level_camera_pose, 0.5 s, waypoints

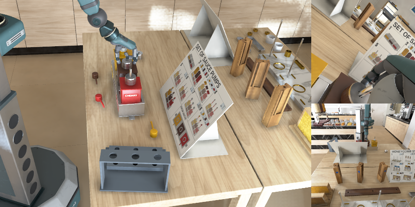R -74 754 1182, 1 100 1, 100 -1 4, 34, tips 15 13 125, 16 80 125, 6 44 75. Base. Camera 1723, 4 64 77, 100 -7 0
R482689545501600501600499504034t500500500i500500500m500500500 B500500500

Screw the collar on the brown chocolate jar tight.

R481688546502600492598500518034
